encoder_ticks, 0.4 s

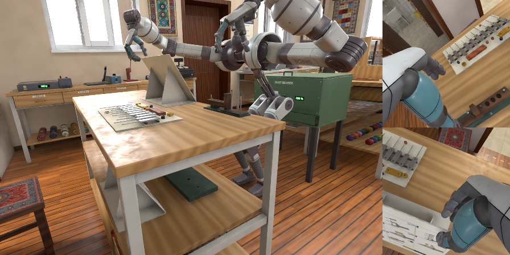R joints 138 39 -76 80 -80 99 -134, 793 -163 1096, -52 20 -83, 86 10 -51, 32, tips 22 31 153, 30 83 155, 6 84 154. L joints 41 83 33 120 85 -93 26, 565 505 1086, 0 0 -100, -100 0 0, 119, tips 21 14 152, 30 -130 154, 6 -130 154. Torso joints 273. Camera 1108 1272 1034, -39 -88 -29, -91 42 -4
3614,2496,1186,2957,1142,3178,519,32,22,31,153,30,83,155,6,84,154,2520,2991,2419,3415,3014,986,2346,119,21,14,152,30,-130,154,6,-130,154,273

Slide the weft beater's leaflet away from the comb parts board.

3588,2521,1185,3022,1133,3152,550,29,22,33,153,30,83,154,6,83,154,2520,2991,2419,3415,3014,986,2346,119,21,14,152,30,-130,154,6,-130,154,273
